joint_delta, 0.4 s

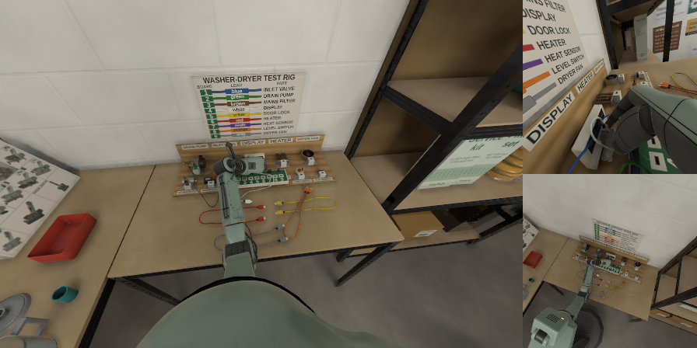R joints 3 30 85 -46 -79 112, 785 -195 887, 72 -18 -67, -26 -97 -1, 1, tips 21 42 148, 22 70 149, 9 54 76, -14 52 68. Torso joints 535. Base. Head -17 46. Camera 104 -23 1517, 67 -20 -72, -29 -96 0

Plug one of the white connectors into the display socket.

R500503506504488489499t501523492i504478491m500500500r500500499 B500500500
